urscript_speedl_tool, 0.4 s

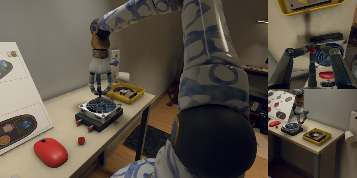R -119 262 560, 1 100 0, 37 0 -93, 14, tips 0 -14 146, 14 8 145, -13 7 146. Base. Camera 342, 4 38 92, 99 -11 0

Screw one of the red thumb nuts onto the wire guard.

speedl(in_tool([0.001, 0.003, 0.016, 0.00, -0.01, 1.08]), a=5)
rq_move(254)
set_thumb([0.000, 0.000, 0.000])
set_index([0.000, 0.000, 0.000])
set_middle([0.000, 0.000, 0.000])
set_base([0.000, 0.000, 0.000])
